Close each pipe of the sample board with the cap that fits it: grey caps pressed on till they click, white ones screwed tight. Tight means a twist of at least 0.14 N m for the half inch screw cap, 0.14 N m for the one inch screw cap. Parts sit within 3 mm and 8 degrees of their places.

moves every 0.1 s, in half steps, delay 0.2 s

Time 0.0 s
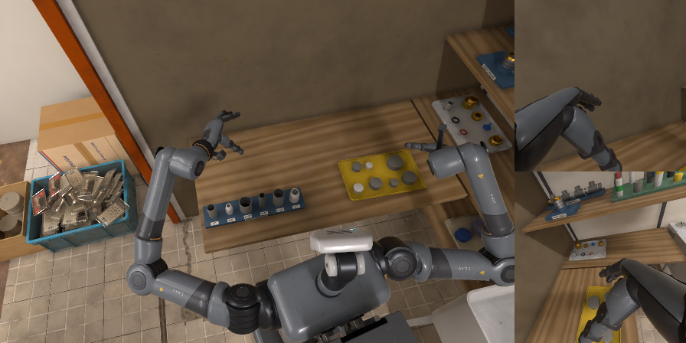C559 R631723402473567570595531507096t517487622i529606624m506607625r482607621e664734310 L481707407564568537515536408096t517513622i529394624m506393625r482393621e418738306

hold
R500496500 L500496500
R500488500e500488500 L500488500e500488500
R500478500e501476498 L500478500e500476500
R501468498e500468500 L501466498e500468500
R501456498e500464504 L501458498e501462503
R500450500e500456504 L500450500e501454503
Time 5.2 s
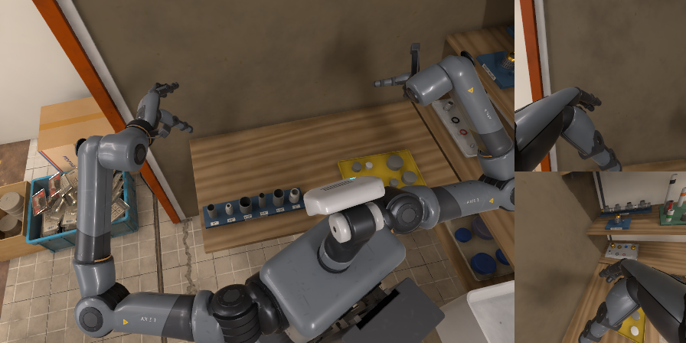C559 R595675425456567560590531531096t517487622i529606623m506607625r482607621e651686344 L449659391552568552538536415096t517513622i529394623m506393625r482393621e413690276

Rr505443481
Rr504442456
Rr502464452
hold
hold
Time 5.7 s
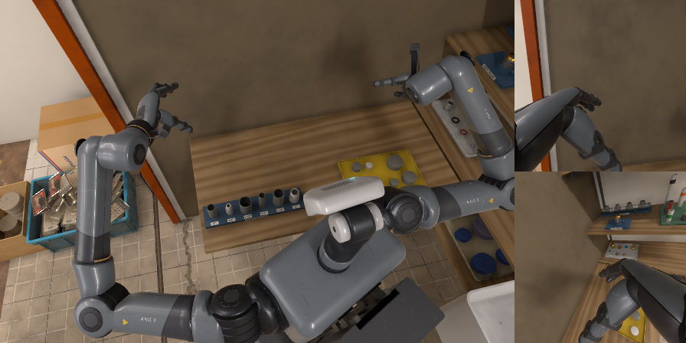C559 R595675425456567560590531531096t517487622i529606623m506607625r487541581e651686344 L448659391552568552538536415096t517513622i529394623m506393625r482393621e413690276

Rr500500495
R501508498502498501500t500504501i500497501m500496500r500501496 L496500498
R502530495504492500500t500509502i499491501m500491500 L484500493500496500500
R505554489509486500500t500510501i499489501m500488500 L466500487500492500500
R509576484513480501500t500512501i499488500m500488500 L451498478500488500500
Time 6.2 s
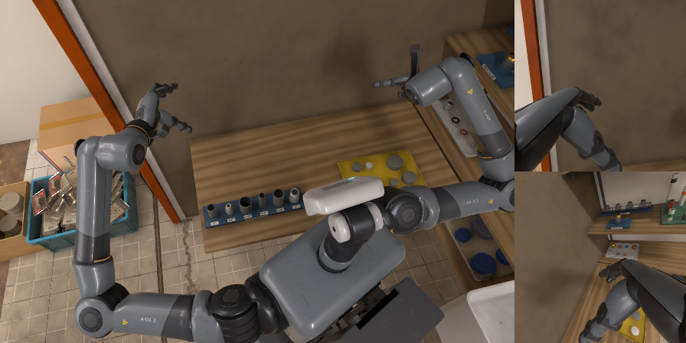C559 R595679424454565560589530535089t517494623i528599625m506600625r487540567e651689341 L446659390551568553540536416096t517513622i529394623m506393625r482393621e413690275

R509592480514474502500t500512500i499489500m500488500e467632405 L438498473500484500500
R507602479513472501500t500511500i499489500m500488500e446636394 L435498469500484500500
R504604480512472499500t500504500i500500499m500498500 L435500469500484500500
R505602483507474494500t500513499i500494499m500494499r500500498 L436502468500484500500
R506602481504474491500t500502500i500497500m500496500r500499500 L435502465500484500500
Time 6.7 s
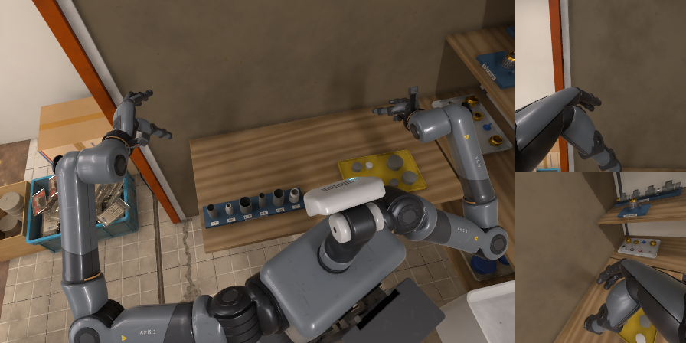C559 R596705419440559554577525559061t517508624i527586624m506586625r487540567e641718315 L429659383543567560552536422096t517513622i529394623m506393625r482393621e413689265

R508602482499472487500i500498501m500499500r500500501e439532419 L437500464499484502500
R508602482497472481500t500498500i500499500m500499500r500500501e438536442 L440500463499484502500
R507602484496472479500t500501500i500498500m500499500e449522456 L442500462500484500500
R505602485495472476500 L441500459500484500500
R504602482492470473500 L443500455500482500500
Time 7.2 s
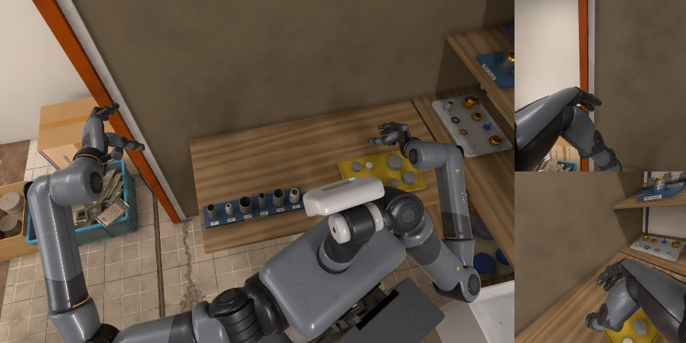C559 R597729415437567539564516576053t517512624i527581624m506582624r487540567e625728295 L414659374535567565562536430096t517513622i529394623m506393625r482393621e416688252

R504600482492470468500 L446500454500484500500
R504598482492470464500 L446500453498484499500
R503598484489472460500e513488501 L447500451498484499500
R500594485489472456500e517492512 L450500450499484502500
R497590486488472453500e521494518 L450502450499484502500
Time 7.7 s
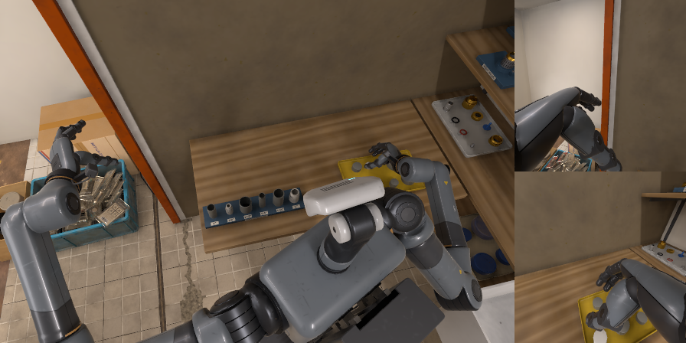C559 R599757409453586518543505590052t517512624i527581625m506581624r487540567e625723291 L399659361525567570572536440096t517513622i529394623m506393625r482393621e419687241

R498588484487472451500e521498522 L451500448498484499500
R497582486489474451500e527494529 L456500450498484499500
R497572488491476457500 L466500459500488500500
R498556490494480465500 L480500471500492500500
R500530496 L490500487
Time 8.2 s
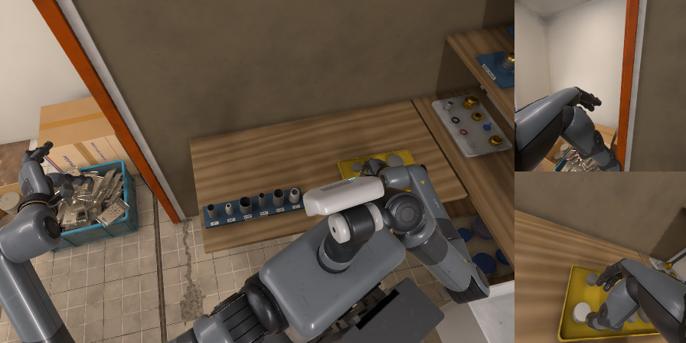C559 R599781405491600502520500598052t517512624i527581625m506581624r487540567e631722297 L386659348515567573579536451096t517513622i529394623m506393625r482393621e423690234

R500508500498498495500 L497500497
R500500500
R500500500500500500500
hold
hold
R489514504
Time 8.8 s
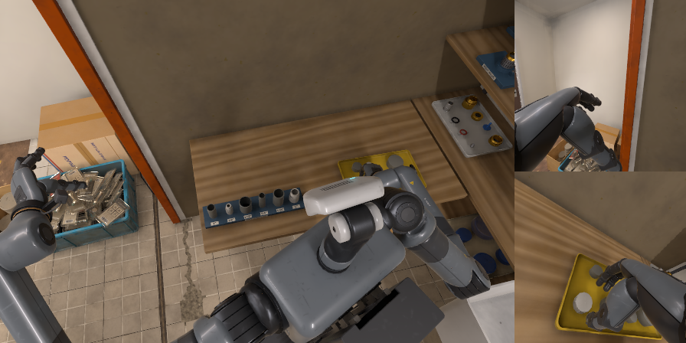C559 R600785404500600500516500599052t517512624i527581625m506581624r487540567e632723299 L385659346513568572580536452096t517513622i529394623m506393625r482393621e423691234

R482528507
R484536506
R492536503e488516503
R498536499e489514500
R500530500e491510500
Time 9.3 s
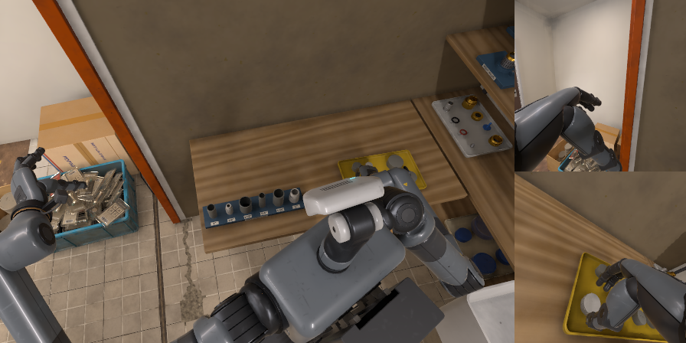C559 R597793405500600500516500599052t517512624i527581625m506581624r487540567e629727301 L385659346513568572580536452096t517513622i529394623m506393625r482393621e423691234

R500518500e496504500
R500504500500498500500e498500499
Re501500498
hold
hold
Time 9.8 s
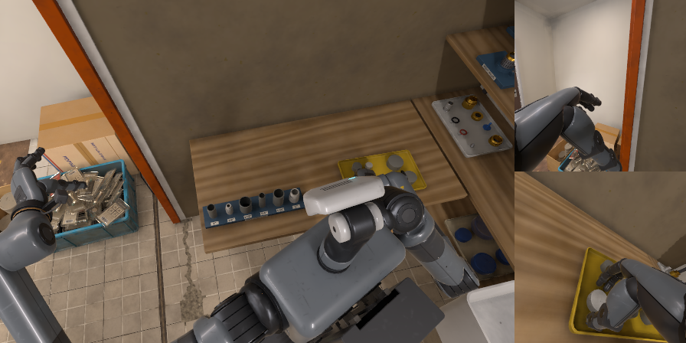C559 R597796405500600500515500599052t517512624i527581625m506581624r487540567e628728301 L385659346513568572580536452096t517513622i529394623m506393625r482393621e423691234

hold
hold
R502500501
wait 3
Rt500505500i499494500m500495500
R500502500t500511500i499489500m500489500
Rt500511500i499488500m500488500
Rt500511500i500495500m500490500
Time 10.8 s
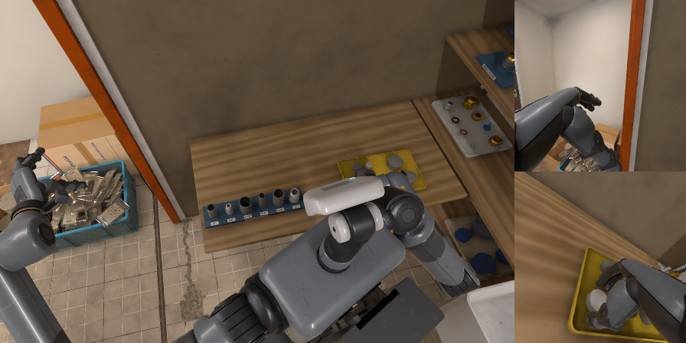C559 R597796405500600500515500599042t517517624i526575625m506576624r487540567e628728301 L385659346513568572580536452096t517513622i529394623m506393625r482393621e423691234

Rt500505499i500497499m500498499
Rt502522494i499489497m500491496r500500497
R501498498t504537486i499481495m500483493
R500478500t505541483i498479493m500480492r500500497
R498456499500502500500t505541482i498477492m500478491r500500497
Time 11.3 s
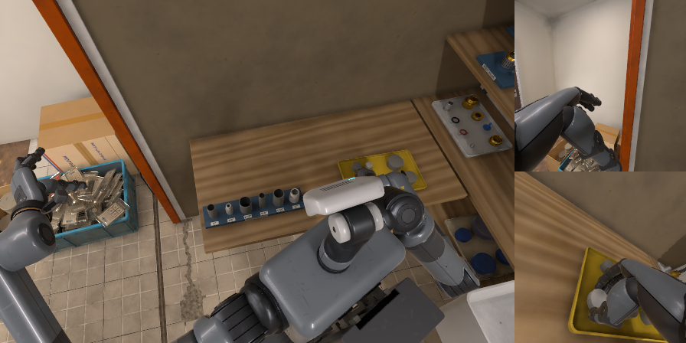C559 R597795405500600500515500599031t517523623i526570625m506571624r487540564e628728301 L385659346513568572580536452096t517513622i529394623m506393625r482393621e423691234

R484440497500508500500i498476492r500500497
R467436495500514500500r500500497
R465454496500512500500t506539484i498478493r500500497e479522497
R470478498500508500500e495512511
R474490500500508500500t505537485i498479493m500479492r500501497e559464554
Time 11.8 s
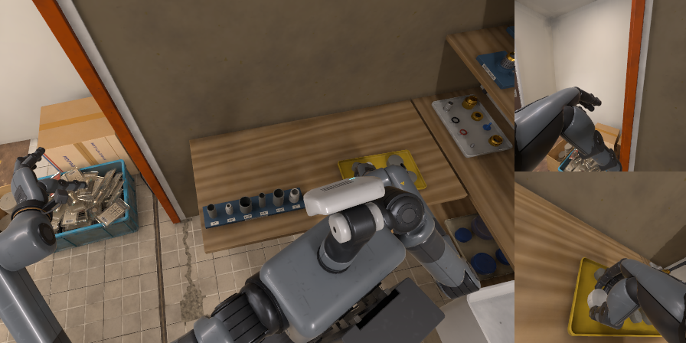C559 R592782404500600500523500597031t516523623i526570624m506571624r487540560e627729300 L385659346513568573580536452096t517513622i529394623m506393625r482393621e423691234

R477492499500508500500t505536486i498480494m500480493e604418596
R477494497498508499500t505535487m500481493e590418605
R477494497497508501500i498481494r500501499e557438590
R476490496500508500500t505534488e532462573
R460486491500508500500t505533488i498482495m500482493r500501499e516480573
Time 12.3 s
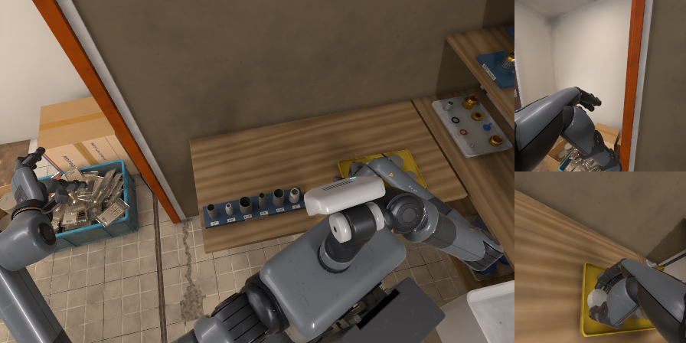C559 R585780403500600500530500595031t516523623i526570624m506571625r487542557e644714320 L385659346513568572580536452096t517513622i529394623m506393625r482393621e423691234

R433478488500508500500e503496597
R415472489e490506618
R409470489e479504633
R412472488497492501500e468476648
R420476489498486499500e464446652
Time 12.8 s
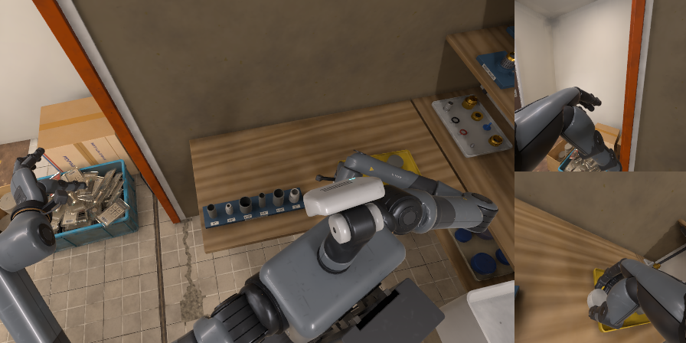C559 R567774400500600501535500594031t517523623i526570625m506571625r486542556e644712348 L385659346513568572580536452096t517513622i529394623m506393625r482393621e423691234

R429480488500482500500e451432642
R439484491499480502500e446426618
R449486493497480501500e449442587
R460490496497484501500e465470550 L502500501
R477496497e482492521 L502500501
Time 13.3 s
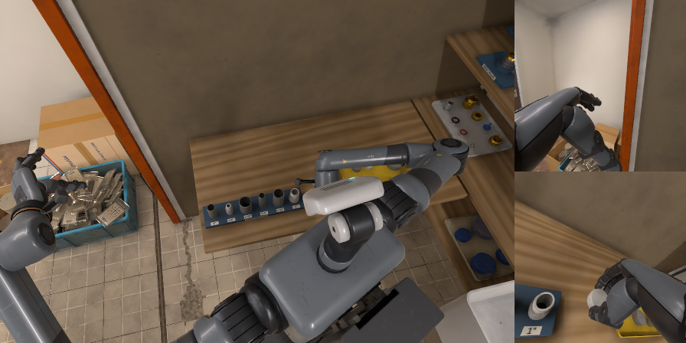C559 R550769397500600501520499598031t517523623i526570625m506571625r486542556e631697382 L385659346513568572580536452096t517513622i529394623m506393625r482393621e423691234

hold
hold
L501500498
R493500497500498500500
R473500492
